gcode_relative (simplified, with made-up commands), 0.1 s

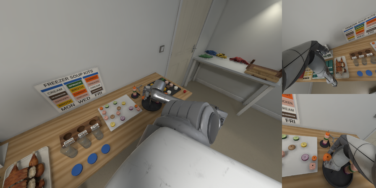R 376 -593 176, 22 20 -96, 67 -74 0, 16, tips 15 28 134, 16 73 135, 7 48 72, -11 45 64. L 473 118 636, 0 0 -100, -100 0 0, 104, tips 9 10 133, 25 -112 135, 6 -113 135, -11 -113 131. Base. Head -59 43. Camera 96 -73 764, 37 -63 -68, -86 -51 0

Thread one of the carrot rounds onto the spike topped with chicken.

T1 G91 G1 X-10.0 Y-18.1 Z5.9 A0.0 B0.0 C0.0 S0.9
T1 M100 (thumb) -1.0 1.9 -0.2
T1 M100 (index) 0.5 -1.5 -0.1
